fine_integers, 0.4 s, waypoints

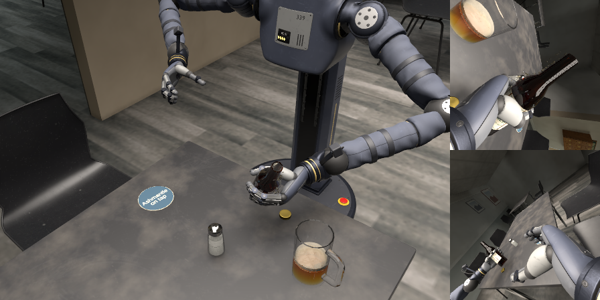R 452 -154 202, 17 97 -18, 99 -17 0, 88, tips 15 -5 124, 21 98 126, 4 98 125, -12 98 122, -28 97 106. L 618 210 137, 52 -83 20, -79 -38 48, 15, tips 18 -27 121, 19 -62 123, 4 -53 125, -12 -58 120, -28 -74 109. Camera 1231 648 787, -61 -52 -59, -63 77 -3
45165,-15360,20188,-14753,-12442,-12387,8809,1512,-495,12436,2090,9804,12567,379,9824,12513,-1217,9828,12175,-2781,9745,10593,61819,20984,13723,14601,-3717,13366,1544,1761,-2719,12067,1949,-6214,12258,365,-5313,12470,-1241,-5770,12007,-2797,-7411,10936

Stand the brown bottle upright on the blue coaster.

45119,-15358,20243,-14742,-12451,-12391,8799,1517,-493,12438,2084,9802,12569,384,9840,12513,-1213,9845,12173,-2807,9900,10563,66982,7366,14773,15368,-6155,14717,79,1936,-6179,10742,1972,-4335,11682,484,-4085,11929,-1217,-5591,11951,-2761,-7054,10953
